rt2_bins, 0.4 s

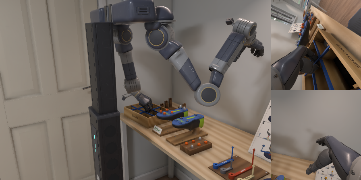R 521 -266 514, 23 54 -81, 97 -7 23, 96, tips 15 -12 123, 21 106 124, 4 106 125, -13 107 122, -28 104 102. L 329 358 67, 44 -1 -90, -14 99 -8, 0, tips 14 -38 124, 25 -52 126, 5 -53 125, -10 -43 56, -22 -42 51. Base. Camera -432 -1042 664, 41 87 -26, 90 -43 -4

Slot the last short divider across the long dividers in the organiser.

0 128 128 128 128 128 128 0 128 128 128 128 128 128 128 128 128 128 128 128 128 128 128 128 128 121 128 128 128 255 128 128 128 128 128 128 128 128 128 128 128 128 128 128 128 128 128 128
